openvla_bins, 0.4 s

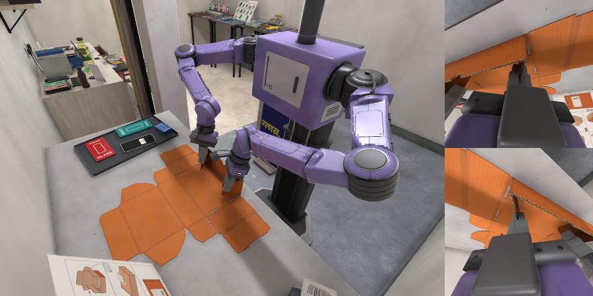R -81 44 893, -14 88 46, 97 22 -13, 2. L 15 139 800, -30 80 52, 10 57 -82, 6. Base. Camera 1465, 0 -78 -63

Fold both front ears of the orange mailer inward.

152 128 133 139 47 73 0 134 138 114 136 60 80 0 128 128 128
